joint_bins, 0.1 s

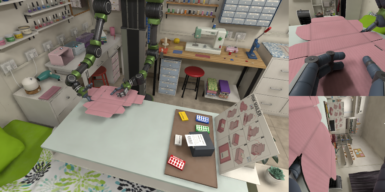R joints 9 29 51 53 -76 -92, 692 -88 399, 31 95 3, -1 -3 100, 126, tips 0 -68 141, 12 104 128, -12 104 128. L joints -8 -9 90 77 -51 5, 565 42 333, 92 -31 -26, -35 -93 -12, 44, tips 0 69 145, 12 8 133, -12 8 132. Torso joints 617. Base. Camera 1514 447 1156, -76 -15 -63, -21 98 2

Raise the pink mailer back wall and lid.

128 129 126 129 129 127 255 128 132 131 128 128 128 128 128 128 129 130 126 128 127 128 85 128 128 128 128 128 128 128 128 128 128 128 128 128
